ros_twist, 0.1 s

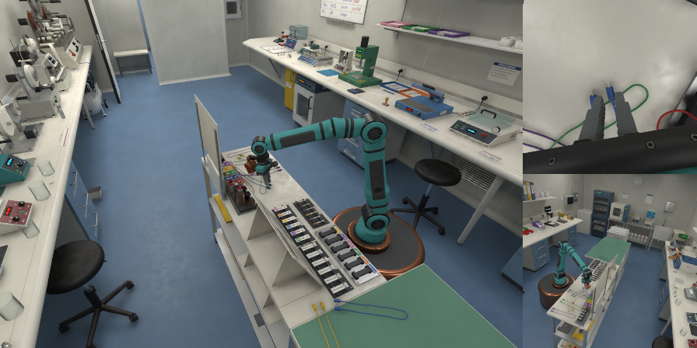R 657 -244 48, -14 16 -98, 76 65 0, 15. Camera 1104 882 981, -28 -76 -59, -94 35 -1

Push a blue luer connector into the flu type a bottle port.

twist: {linear: {x: 0.004, y: -0.002, z: -0.051}, angular: {x: -0.04, y: -0.03, z: 0.04}}
gripper: {position: 0.015}
